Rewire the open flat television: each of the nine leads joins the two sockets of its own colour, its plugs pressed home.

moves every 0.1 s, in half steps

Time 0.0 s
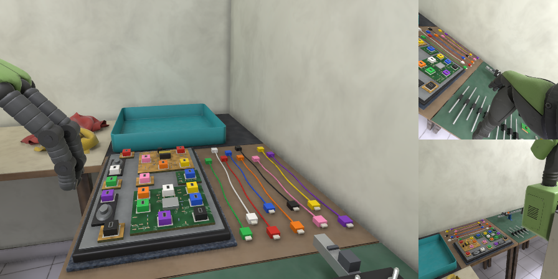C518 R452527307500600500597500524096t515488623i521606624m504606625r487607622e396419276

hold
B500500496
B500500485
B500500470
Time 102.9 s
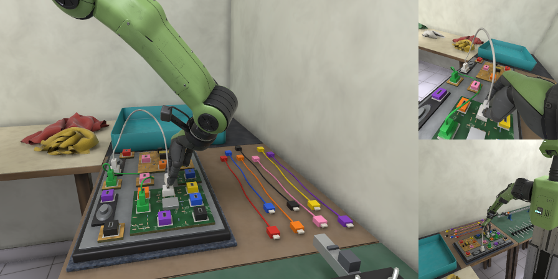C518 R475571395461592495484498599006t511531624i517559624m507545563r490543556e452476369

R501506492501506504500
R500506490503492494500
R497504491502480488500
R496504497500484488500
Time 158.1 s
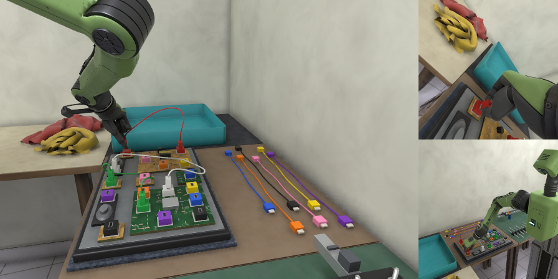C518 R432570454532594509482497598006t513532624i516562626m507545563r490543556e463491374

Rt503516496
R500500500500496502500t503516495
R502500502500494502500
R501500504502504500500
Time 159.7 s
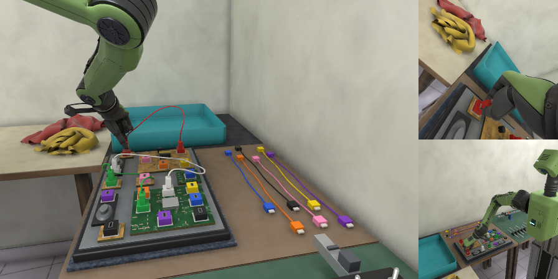C518 R433571454528596509483496599005t514533624i515562626m507545563r490543556e465485377

R495506493498496479500t503519494i503481494
R495504495498494486500t504522492i504478492
R502504498501498504500t504525491i505474490
R506506501500500510500t504527489i505471488
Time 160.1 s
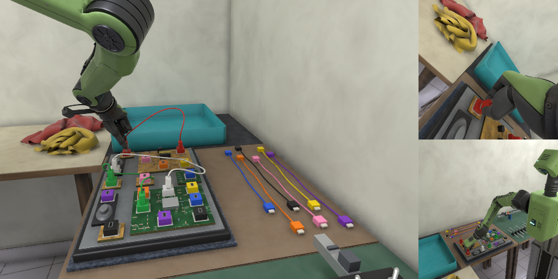C518 R433571453530595509483496598005t514534624i515563626m507545562r490543555e463489375

Rt505530487i506469486
Rt505531486i506467484
Rr500500501
hold
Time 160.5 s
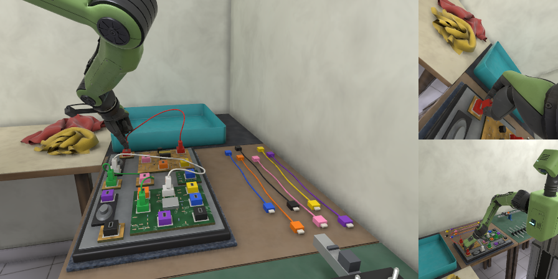C518 R433571453527596509483496598004t511535624i517562626m507545562r490543555e464487376

hold
hold
hold
hold
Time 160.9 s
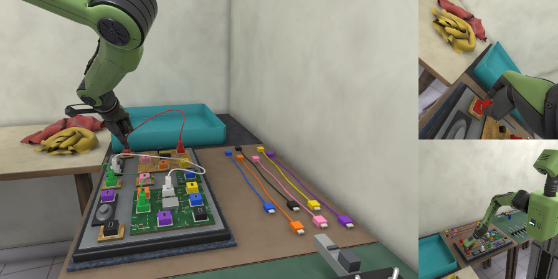C518 R433571454527596509483496598004t509535624i517562626m507545562r490543556e464487376

hold
hold
hold
hold
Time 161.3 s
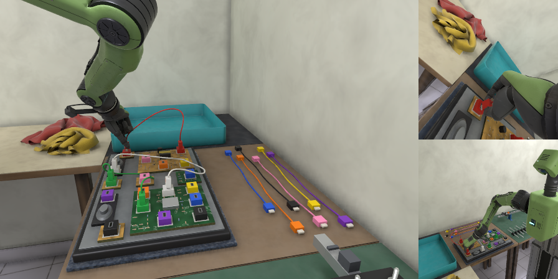C518 R433571453527596509483496598003t508535623i517562626m507545562r490543556e464487376

hold
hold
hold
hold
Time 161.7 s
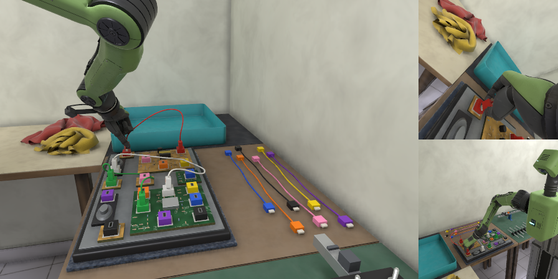C518 R433571453527596508483496599003t507535623i517561626m507545562r490543556e464487376

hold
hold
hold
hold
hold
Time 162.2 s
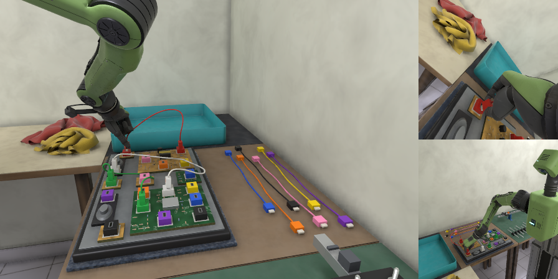C518 R433572453527596508483496599003t507535623i517561626m507545562r490543556e464487376

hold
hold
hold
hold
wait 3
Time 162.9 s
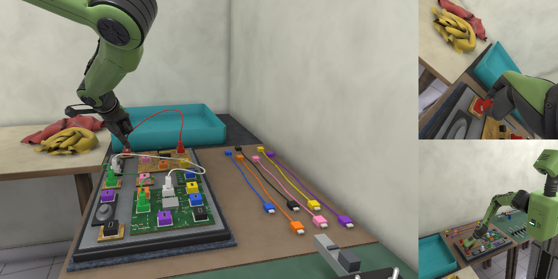C518 R433572453527596508483496599003t507535623i517561626m507545562r490543556e464487376

Ri504469486
Rt511529488i504470486
Rt512532486i505467484
hold
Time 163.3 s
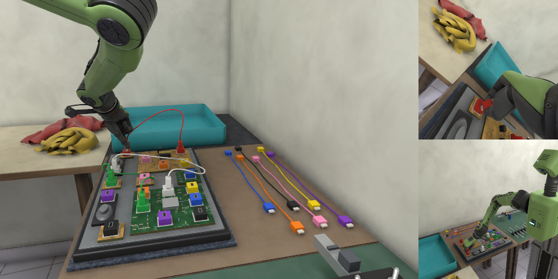C518 R433572453527596508483496599004t507534624i516561626m507545562r490543556e464487376

R498502498499502494500t511533485
R497504493498504487500
R501504496500510500500
R508504503504518523500
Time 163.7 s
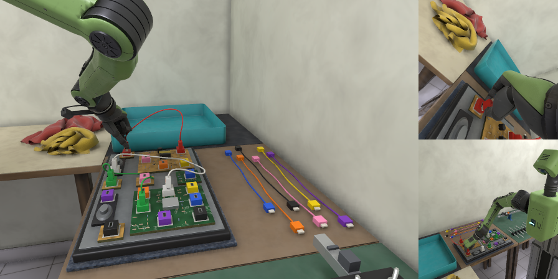C518 R433572453530595507487497599004t507534624i516561626m507545562r490543556e462491373

R508506503503516519500
R500508500499508494500
R498508498498500487500
R503510494497494504500
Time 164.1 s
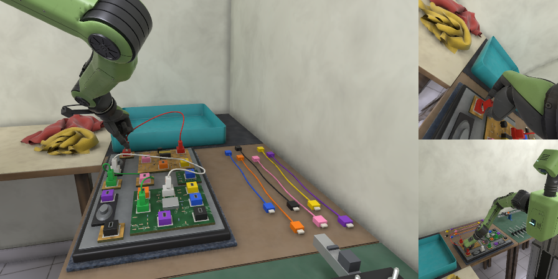C518 R433572453528596507493495600004t506535623i516561626m507545562r490543556e462493373

R509510495498492510500
R507510497498496502500
R503512496499500496500
hold
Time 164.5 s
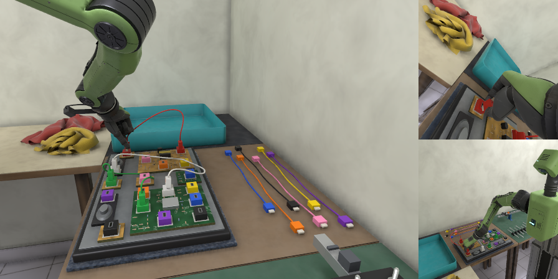C518 R433572453525597507490495599003t506535623i516561626m507545562r490543556e463489374

hold
hold
hold
R507510497
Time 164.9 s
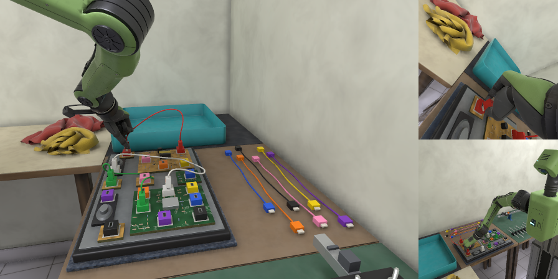C518 R433572453526596507490495599003t505535623i516561626m507545562r490543556e463490374

hold
R504510499t512531487i506468485
R502506498t512527489i505471487
R500502498t512525491i505473489
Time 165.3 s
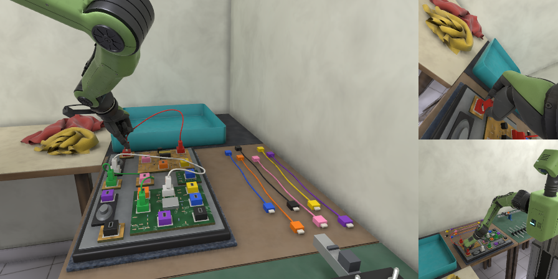C518 R433572453526596507490495599003t506535623i516561626m507545562r490543556e463490374

R500500498t511524492i504475490
R500500498t511523492i504476490
R500496500t510522493i504477491m500500501
R500490500i504478492
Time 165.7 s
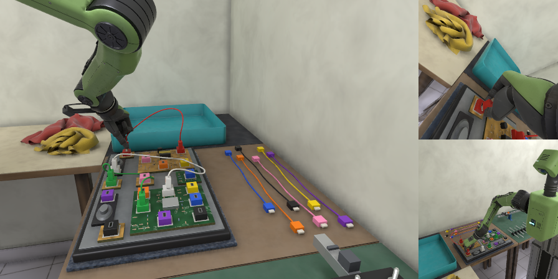C518 R433571453526596507490496599005t509533624i515561626m507545562r490543556e464488375

R500482500t508519494i503481493
R500478500498498498500t506514496i502487496r500500499
R498476502497492491500t505512497i502489497
R499478504498488487500i502489497
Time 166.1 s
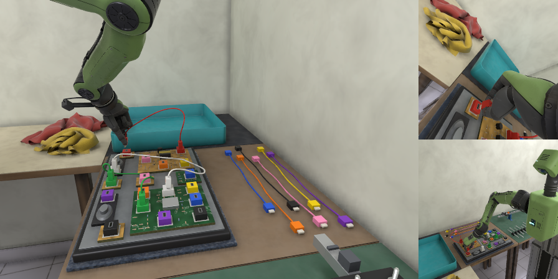C518 R433567453528596506487497599007t513532625i515562626m507545563r490543555e466480381

R499486504
Rr500500501
R502500500
hold
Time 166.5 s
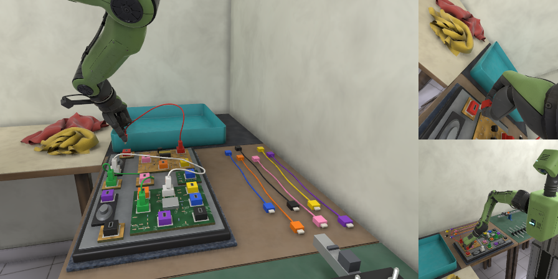C518 R433565454531595507484498599007t513532625i516562626m507545563r490543556e467478384

hold
hold
hold
R519490507498494487500
R541482519498492477500
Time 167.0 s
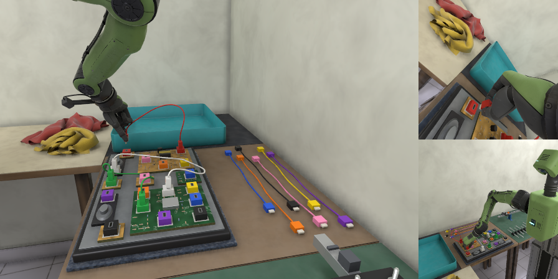C518 R435564454534594507483499598007t513532625i516562626m507545563r490543556e467476386

R567486534501498474500
R590490544504508476500
R604494547505514485500
R606498545505516495500
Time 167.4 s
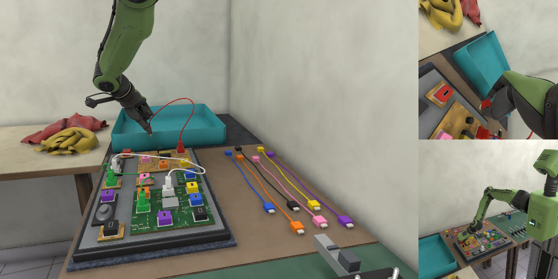C518 R453562463549587506486500599007t513532625i516562626m507545563r490543556e467468394

R602500544507522505500
R594498543509526516500i501488496
R571498535510524522500t503515496i502486496
R548500525510520524500t503517495i502484495
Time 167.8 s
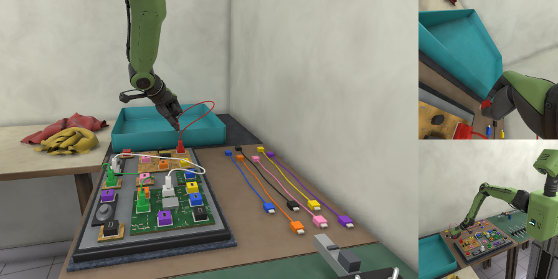C518 R472562472541591504504494600007t514531625i515561626m507545563r490543556e465460403

R536500516508518524500t502515496i502486496
R532498514508516524500t502512497i502489497
R527496511508514522500i502489497
R521496508509512520500
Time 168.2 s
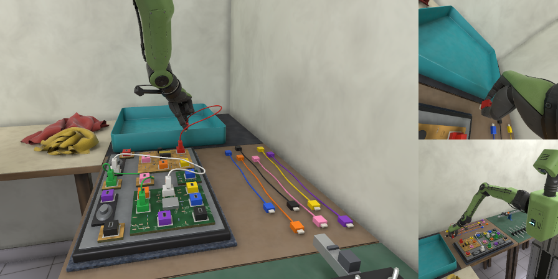C518 R478562475527596505516490598007t514532625i516562626m507545563r490543556e465460403

R517496507507510517500
R517496505507508517500
R517496505507508517500
R520496503509510520500
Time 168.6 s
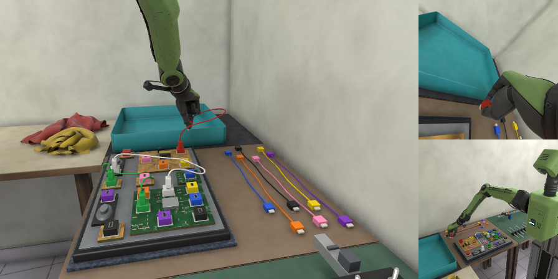C518 R482562476514599509524488596007t514532625i516562626m507545563r490543556e466463400

R528494505515520529500
R535494506524532539500
R537496507529538542500
R537500507529538542500t502513496i501487496
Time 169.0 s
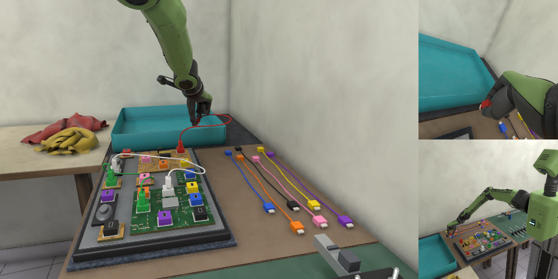C518 R489560478490596525548483586007t514532625i516562626m507545563r490543556e467471392

R535504508530538540500t502512497i501488497
R533508510530538538500
R527510511527532533500
R521508508520524524500
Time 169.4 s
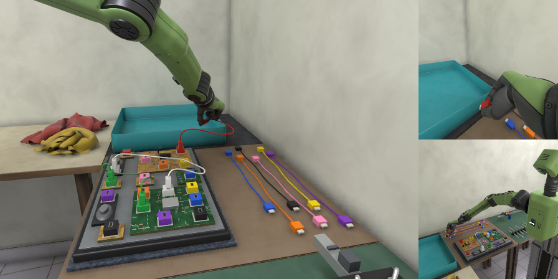C518 R495561481473583549574485566007t514531625i515562626m507545563r490543556e464486387

R511504504510514512500i502489497
Rt502511497i502490497m500500501r500499501
Rm500499502
Rt501510497i501491497r500499502
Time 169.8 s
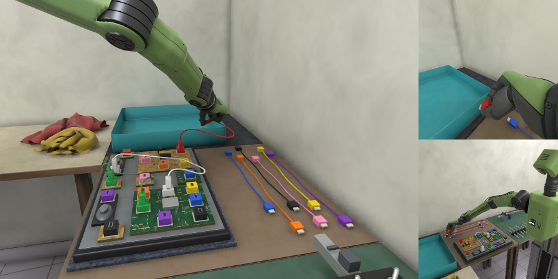C518 R496562482472579554578487561007t514531625i516562626m507545564r490542557e463489386

Rm500499502 B500500499
R500500500t501511497i501490497 B500500490
Rt502513497i502488497 B500500475
Rm500501499r500501499 B500500462
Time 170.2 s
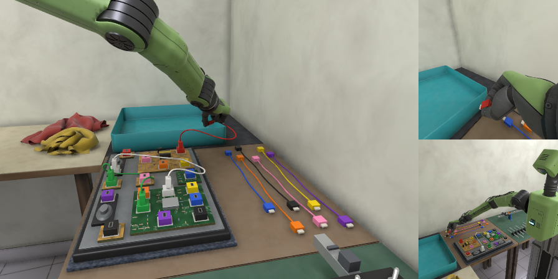C518 R499562479473580554579486559006t514531625i515562626m507544565r490542558e464489383

R503500496 B500500462
Rm500501498r500501498 B500500475
R498498502t501512497i501489497r500500499
R495498505t501511497i501490497m499500500
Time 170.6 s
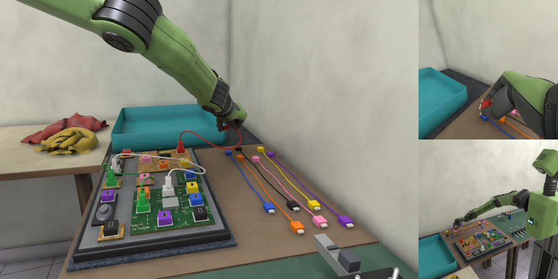C518 R511562464478579557584486552007t514532625i516562627m507545564r490543556e466489373

R497498504500500500500t501510497m500500501r500499501
Rt502509498i501491498m500499502r500499502
Rm500499502
Rt502510497i501491497r500500502
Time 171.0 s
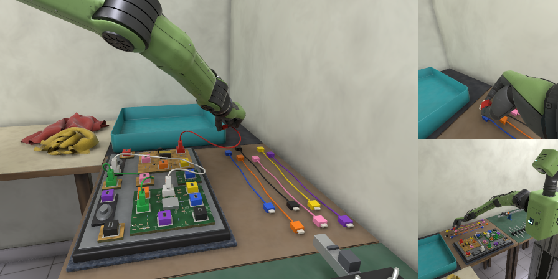C518 R510562465478579557584486552007t514531625i515562627m507544565r490542558e466489374

R498500500i501491497m500500501
Rt501509498i501492498m500500502
Rt501511497i502490497
Rt501512497i502488497m500501500
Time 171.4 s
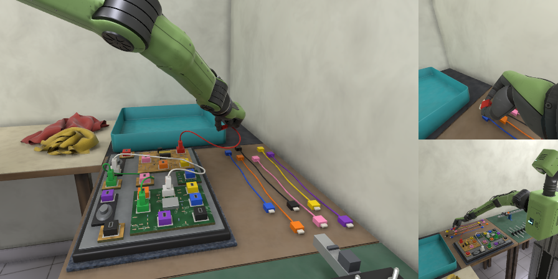C518 R510562465478579557584487552006t515532625i515562626m507544567r490542559e466489374

R500510500503506505500m500501498r500500498
R500532500510516512500t501513497
R500554498513526517500t501512497m500500498
R498570498513534520500i501489497
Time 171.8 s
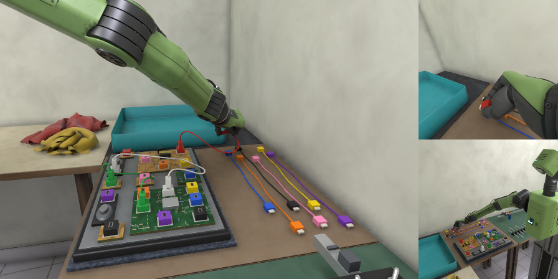C518 R510568465478574564590490542007t514532625i516562627m507545565r490542557e462497374

R498570500511534518500t501511497i501490497
R496556501507526516500t501510497m500500501
R498536502505516509500t501509498i501491498r500500501
R500520500501510504500m500499502r500500502
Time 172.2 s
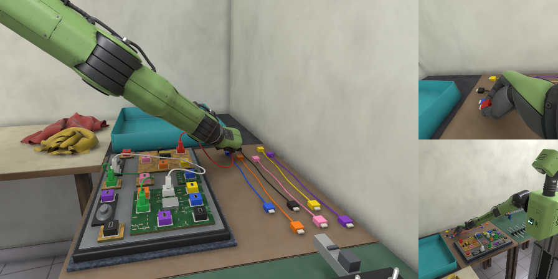C518 R510580466483568572597499523007t514531625i515562626m507545565r490542557e454509379

R500508498500506502500
Rm500500502
R498500500
hold
R500500500
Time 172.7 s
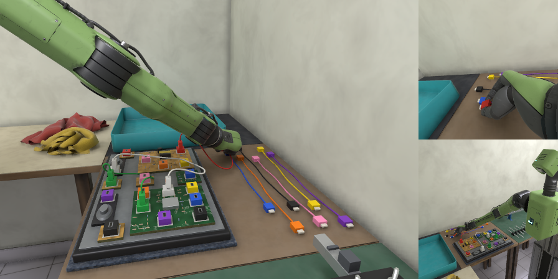C518 R510581466484568572598500521007t514531625i515562627m507544567r490542559e453509379

R500500500i501492498r500499501
Rt501508498m500499501r500499502
R500502500t501507498i501493498m500499502r500499502
R500512498m500500503r500499502
R501518494i501494498r500500502
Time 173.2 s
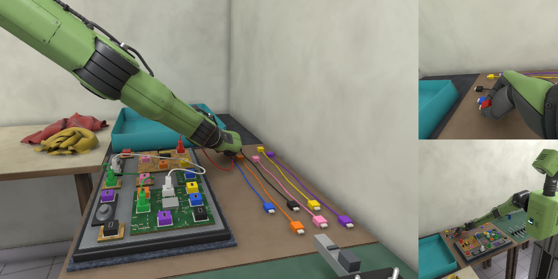C518 R510582465485568572598500521007t514531625i515562627m507543569r490541561e453510380

R501518492t501510498i501491498
R502514488m500500499r500501500
R502512486t502511497i502489497m500500498r500500498
R502510486i501490497m500500497
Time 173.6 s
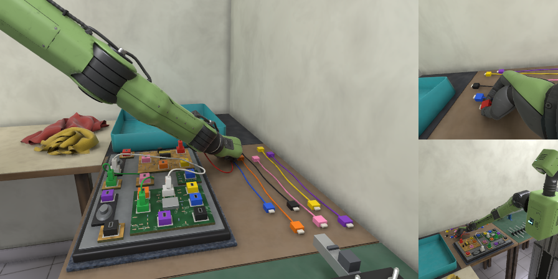C518 R510586463485568572598500521006t514532625i515562627m507544569r490541562e451512382

R502510486t501510498r500500498
R502508488i501491498
hold
R501506494
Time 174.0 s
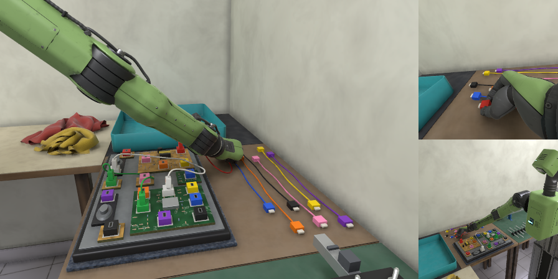C518 R510586461484567572598500521006t516531626i515562627m507544568r490541560e450512382

hold
Rm500500501
R503494494498496498500t499509498i501493498r500500501
R508470491495484491500t499508498m500500502
R510440490491468482500i501494498r500500502
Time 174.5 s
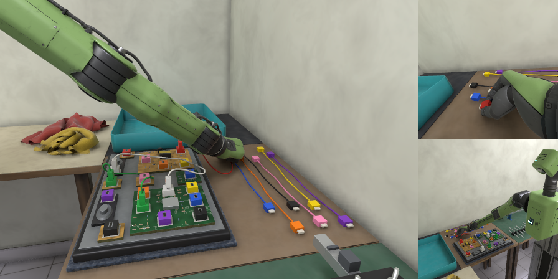C518 R511584460483569570596498526007t515531626i515562627m507544569r490541561e453511380

R502422486482456473500t501507498m499500502
R494422487473452469500r500499502
R485432491467454466500m500500502
R483446495463456465500t501509498i501491498
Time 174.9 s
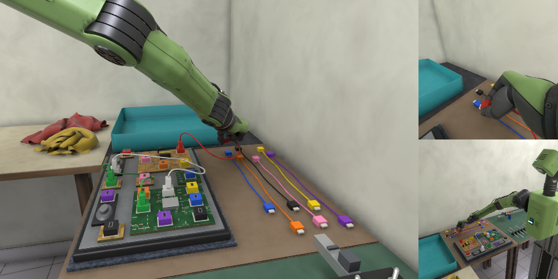C518 R511569457480584550580485558007t515531626i515562626m506544571r490540563e465491371

R485456495461456467500t502512497i502489497m500500499r500500499
R482466497461458467500t502514496i502487496m500500497r500500497
R473480501462460465500t502513497i502488497
R469492505463466467500t502512497i501490497m500500497r500500497
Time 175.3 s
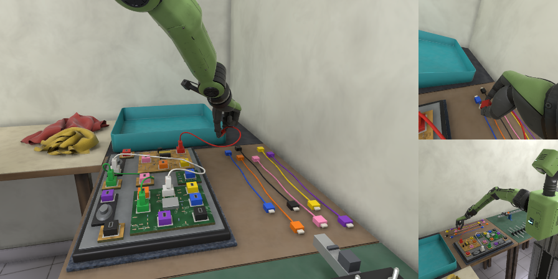C518 R507563455493598519554488583006t515532625i516562626m506544569r490540561e471470379

R470502507472476473500i502489497m500500497r500501498
R472506507482484476500t501511497i501490497
R475508504485488479500t501509498i501491498m500500499r500501500
R476506500487490480500m500500501
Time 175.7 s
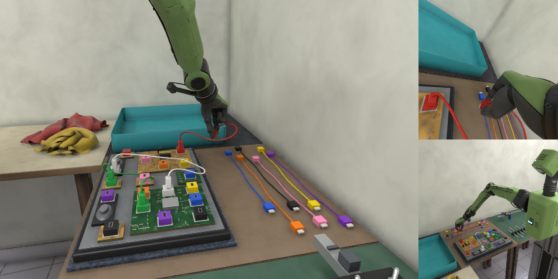C518 R502564456511599502540494592006t516532626i515562627m507544566r490541559e470461389

R476504500492496478500i501492498r500500501
R476502498494500477500t501508498m500500502r500500502
R474500496496500475500i501493498m500500502
R475496494498500477500t501507498m500500502r500499502
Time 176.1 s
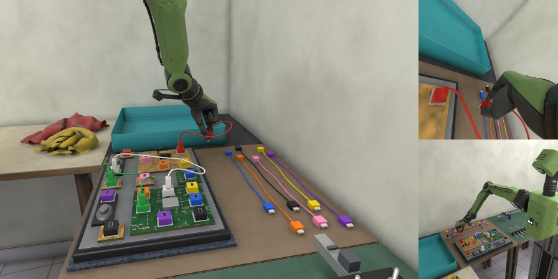C518 R498564455525597498537492593007t516531626i515562627m507544568r490541560e469459393

R471494491499502482500t500507498i501494498m500500502r500499502
R468492488501504484500i501493498m500500502
R466488486501504484500t500510498i501491498
R452488485498500486500t501510498i501490498m500500499r500501499
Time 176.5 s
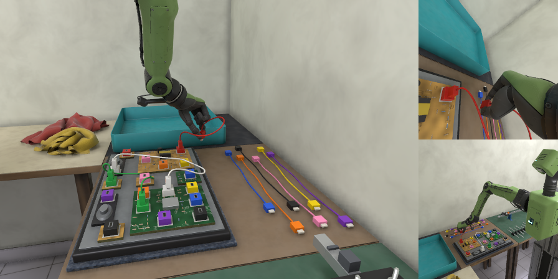C518 R491563453541591497537486592007t515531625i515562626m507544570r490540562e470459392

R420494484491486492500t501511497m500500498r500501498
R393498483483470495500t500510497
R387498482475460494500
R401500485473456491500
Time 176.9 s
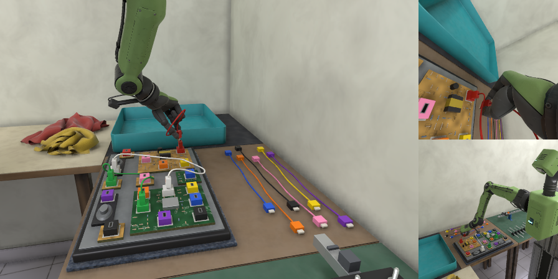C518 R471561449547588496519495598006t515532625i515562627m507544569r490541561e469458393

R427502489475462492500
R455506492481472493500t501509498i502491498
R479504494490486496500t500508498i501492498r500500501
Ri501493498m500500501
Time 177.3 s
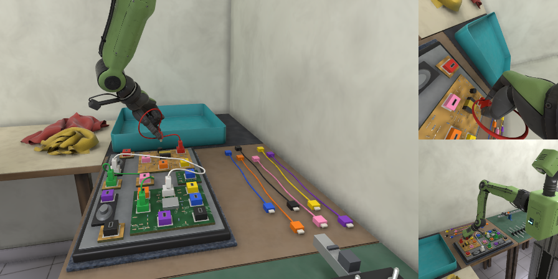C518 R460562448553585495497508600007t515532625i515562627m507544569r490541561e466454403

Rt501507499m500500502r500499502
hold
Rm500500502r500499502
hold
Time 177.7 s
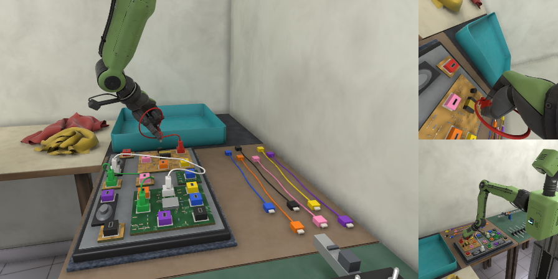C518 R460562447553585495498508600007t515531626i515562627m507544571r490540563e466454403

R500500502
Rr500500501
Rm499500501
Ri501494498
